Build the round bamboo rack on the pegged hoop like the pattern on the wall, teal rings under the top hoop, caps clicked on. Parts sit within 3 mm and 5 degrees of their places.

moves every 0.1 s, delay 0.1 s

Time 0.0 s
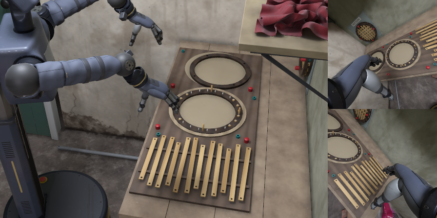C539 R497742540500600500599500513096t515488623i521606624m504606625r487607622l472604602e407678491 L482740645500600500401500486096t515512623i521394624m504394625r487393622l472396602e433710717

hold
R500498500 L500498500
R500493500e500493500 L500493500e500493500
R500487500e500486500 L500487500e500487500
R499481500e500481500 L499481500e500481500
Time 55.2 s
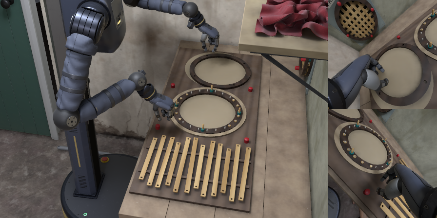C539 R500803593500600493600501504010t515529624i515565626m506543574r490540566l479539559e412755542 L556792715500600500402500520012t515472624i515434626m506456574r490460566l479461560e461742756

R484504453497509500500
R483504453497509500500
R483505454497509500500 L500500500
R484506455497509500500
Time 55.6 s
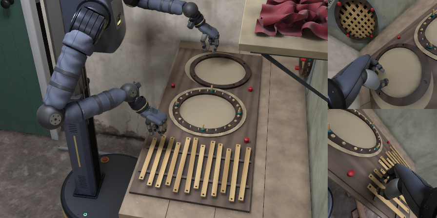C539 R493805572499599490600500491010t515529624i515565626m506543574r490540566l479539559e402743532 L556792715500600500402500520012t515472624i515434626m506456574r490460566l479461560e461743756

R486507461498508500500e488477486
R489508470498506500500
R493508480498504500500
R497507490
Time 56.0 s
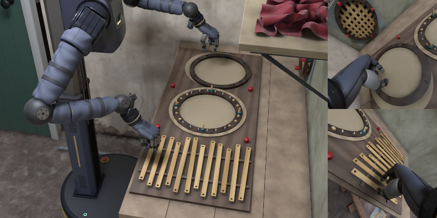C539 R488808558498599487598500481010t515529624i515565626m506543574r490540566l479539559e399736528 L556792715500600500402500520012t515472624i515434626m506456574r490460566l479461560e461743756

R499504497
hold
hold
hold
hold
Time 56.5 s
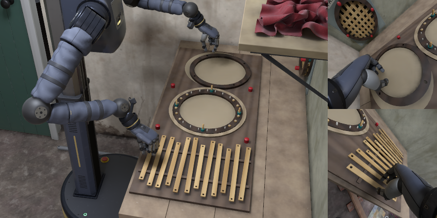C539 R487810555497599486598500480010t515529624i515565626m506543574r490540566l479539559e398735528 L556792715500600500402500520012t515472624i515434626m506456574r490460566l479461560e461743756

hold
R499502500
R499504500
R499507501
R499508501
R499508501
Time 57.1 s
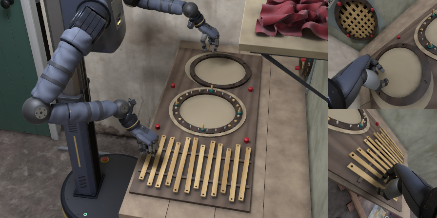C539 R487812555497599486598500480010t515529624i515565626m506543574r490540566l479539559e397736529 L556792715500600500402500520012t515472624i515434626m506456574r490460566l479461560e461743756

R499508500
R500508500
R500506500
R500505499
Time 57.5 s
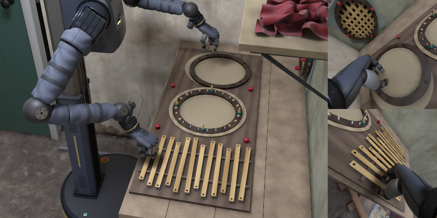C539 R486815555497599486598500480010t515529624i515565626m506543574r490540566l479539559e397738531 L556792715500600500402500520012t515472624i515434626m506456574r490460566l479461560e461743756

R500503500500501500500
hold
R499502500i500501500
hold
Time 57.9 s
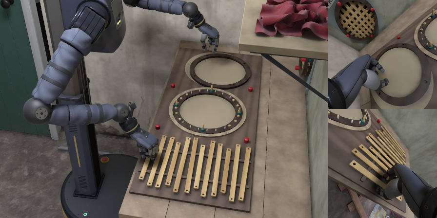C539 R486816555498599486598499479010t515529624i515565625m506543574r490540566l479539559e397738531 L556792715500600500402500520012t515472624i515434626m506456574r490460566l479461560e461743756

Rt501499500
hold
R500500500
R500499500
Rt500499500
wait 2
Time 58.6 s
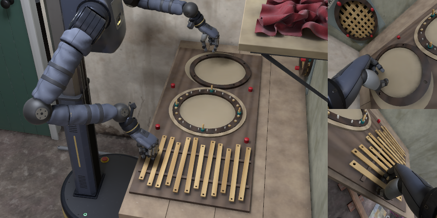C539 R486816555497599486598500479011t515528624i515565625m506543574r490540566l479539559e397738531 L556792715500600500402500520012t515472624i515434626m506456574r490460566l479461560e461743756

Rt499505500i500495500
hold
Ri500494500
Rt501500500i500498500
Rt501504499i501495498
Rt501509498i501491497m500500497r500500497l500500498
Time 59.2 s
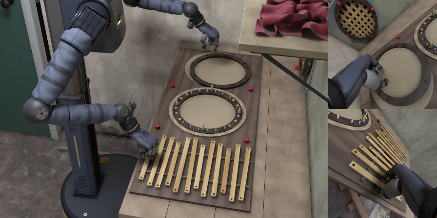C539 R486816555497599486598500479007t515531625i515561626m506543574r490540566l479539559e397738531 L556792715500600500402500520012t515472624i515434626m506456574r490460566l479461560e461743756

Rt501512496i502489496
Rm500500497r500500497l501500497
Rt501512497i502489497m500500497r500500497
Rm500500497l501501498
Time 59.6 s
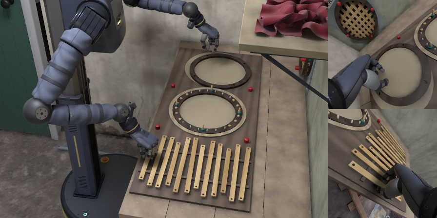C539 R486816555497599486598500479005t515532624i516560625m506544571r490540563l479539557e397738531 L556792715500600500402500520012t515472624i515434626m506456574r490460566l479461560e461743756

R500498500m500500497r500500497l500500498
R500494500
R499488500m500500497r500501497l500500498
R499481500
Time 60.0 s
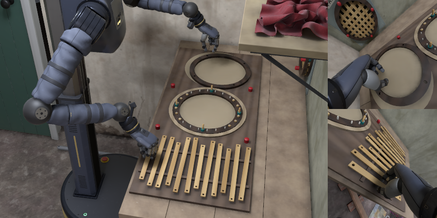C539 R486814555497599486598500479005t515532624i516560626m506544568r490540560l479540555e397737530 L556792715500600500402500520012t515472624i515434626m506456574r490460566l479461560e461743756

R502476504m500500497r500501497l500501498e504491490
R506475510
R511480519m500500497r500501498l500501498
R516488530
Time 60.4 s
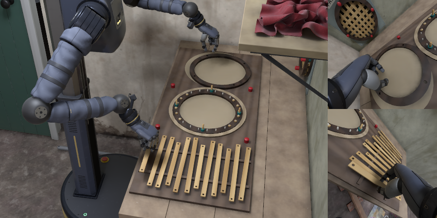C539 R488804558497599486598500479005t515532624i516560626m506544565r490541557l478541552e399737529 L556792714500600500402500520012t515472624i515434626m506456574r490460566l479461560e461742756

R521494540
R524497546m500501499r500502499l500501499
R526499549500499500500
R527500550e533537542
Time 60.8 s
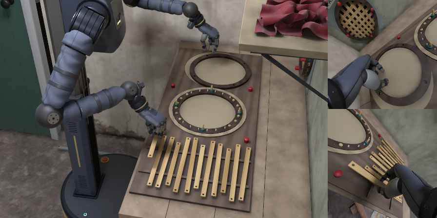C539 R497802576497599486598500479005t515532624i516560626m507544563r490543556l478542551e408755545 L556792715500600500402500520012t515472624i515434626m506456574r490460566l479461560e461742756

R527500550e534531542
R526500549e533526544
R526500549e533521544
R526500549e535516541
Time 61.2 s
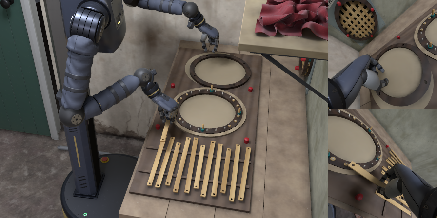C539 R508802598497599486598500479005t515532624i516560626m507545562r490543555l478542551e423767564 L556792715500600500402500520012t515472624i515434626m506456574r490460566l479461560e461743756

R526499549e541510532
R526500549e541506531
R525501546e535503535
R523503543
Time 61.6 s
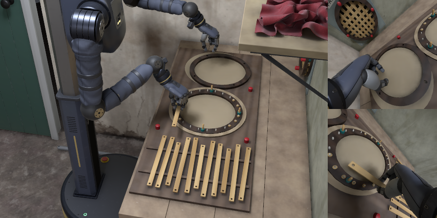C539 R520802619497599486598500479005t515532624i516560626m507545562r490543555l478542551e440770579 L556792715500600500402500520012t515472624i515434626m506456574r490460566l479461560e461742756

R519506536501499500500
R513511526e517498516
R507516515e515498501
R503518505e510499494
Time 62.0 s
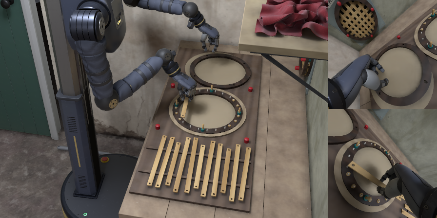C539 R527805634497599486598500480005t515532624i516560626m507545562r490543555l478542551e448769588 L556792715500600500402500520012t515472624i515434626m506456574r490460566l479461560e461742756

R501515500e504500495
R500511499
R499506500
R499502500
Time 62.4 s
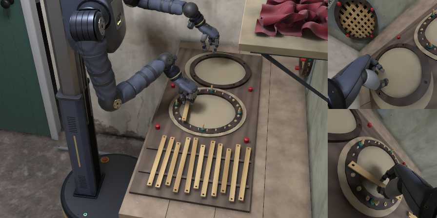C539 R527811634497599487598500480005t515532624i516560626m507545562r490543555l478542551e449769586 L556792714500600500402500520012t515472624i515434626m506456574r490460566l479461560e461743756

hold
hold
Rl501499501
hold
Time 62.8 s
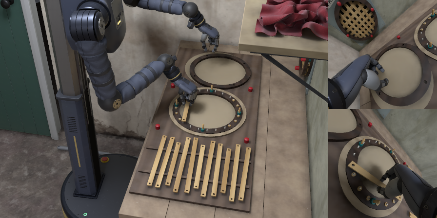C539 R527812634497599487598500480005t515532624i516560626m507545562r490543555l478542551e449769586 L556792715500600500402500520012t515472624i515434626m506456574r490460566l479461560e461743756

hold
Rl501499501
hold
Rl501499501
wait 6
R500501500499501500500
R501502500499503500500
R501504500
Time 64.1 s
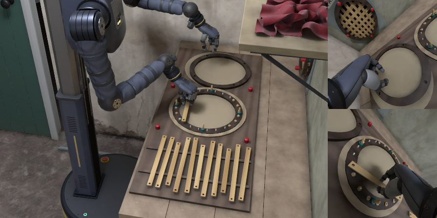C539 R527812634497599486598500479005t515532624i516560626m507545562r490544556l479540552e449769586 L556792715500600500402500520012t515472624i515434626m506456574r490460566l479461560e461743756

R501505499500501500500
R500506499
R499506499
R499504500
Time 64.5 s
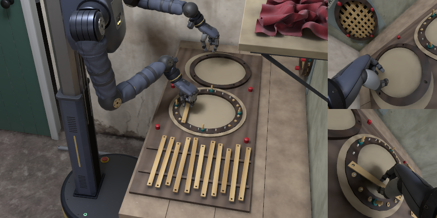C539 R527814634496599486597500477005t515532624i516560626m507545562r490544556l479540552e449769587 L556792715500600500402500520012t515472624i515434626m506456574r490460566l479461560e461743756

R500502500
hold
R500501500
hold
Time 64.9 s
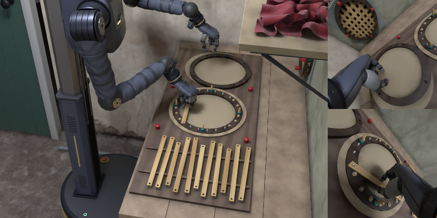C539 R527815634497599486597500477005t515532624i516560626m507545562r490544556l479540552e449769587 L556792715500600500402500520012t515472624i515434626m506456574r490460566l479461560e461743756

R500500500
hold
hold
Rt501506499i501494499l500500501
Rt500501500i500499500l500500501
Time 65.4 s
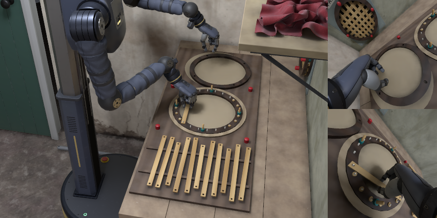C539 R527815634497599486597500477005t515532624i516560626m507545562r490544556l479540552e449769587 L556792715500600500402500520012t515472624i515434626m506456574r490460566l479461560e461743756

Rt500499500i500501500l501500500
Rt500497500i500503500l500500499
Rt500496499i500504499
Rt500497500
Rt500499500i499502500m500500502r500499502l500500502
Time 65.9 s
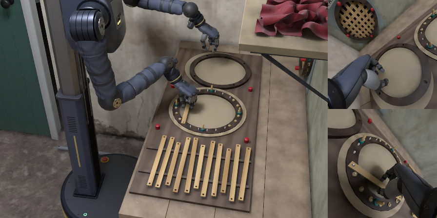C539 R527815634497599486597500477011t515528624i516564626m507545562r490544555l478540552e449769587 L556792715500600500402500520012t515472624i515434626m506456574r490460566l479461560e461743756

Ri499501500m500498507r500498506l501499505
R500498500m500498508r500498504
R500494500m500498506r500497504
R500487500m500501505r500498504l500500502
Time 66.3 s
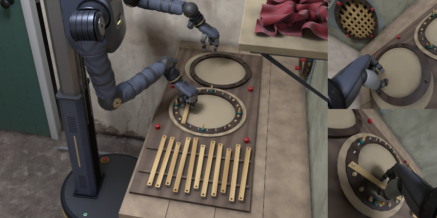C539 R527815634496599486597500477011t515528625i515566625m507543569r490541560l479539556e449769587 L556792715500600500402500520012t515472624i515434626m506456574r490460566l479461560e461743756

R500480500
R498476496m500501503l500500502
R496475491r500500502
R492480481l500500502
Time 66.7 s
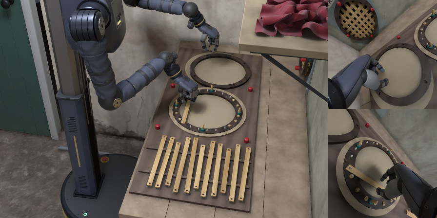C539 R527806633497599486597500477011t515528625i515566625m507543573r490540564l479539558e449769587 L556792715500600500402500520012t515472624i515434626m506456574r490460566l479461560e461743756

R488487470e489501474
R484495461r500501501e483500465
R482500454e477499460
R480503451500499500500e472496457
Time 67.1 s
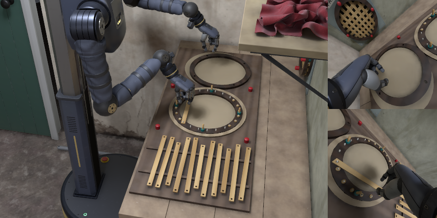C539 R521801619497599486597500477011t515528625i515566625m507543574r491540566l478539560e441770573 L556792715500600500402500520012t515472624i515434626m506456574r490460566l479461560e461742756

R479504451e471491456
R480505451e472487456
R480505451e472483456
R480504451
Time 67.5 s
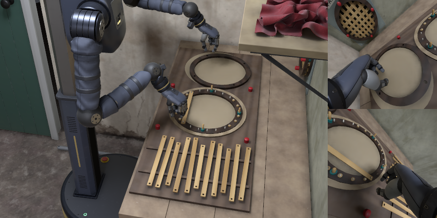C539 R513803597497599486598500478011t515528625i515566625m507543574r491540566l478539560e429764553 L556792715500600500402500520012t515472624i515434626m506456574r490460566l479461560e461742756

R480504451500499500500
R480505451
R480505451
R480504452e479461459
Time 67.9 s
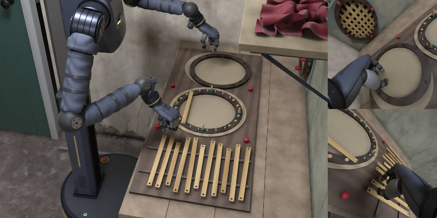C539 R505805578497599486598500479011t515528625i515566625m507543574r491540566l478539560e420755539 L556792715500600500402500520012t515472624i515434626m506456574r490460566l479461560e461742756

R481505454500499500500
R484507459
R487508468
R491508480
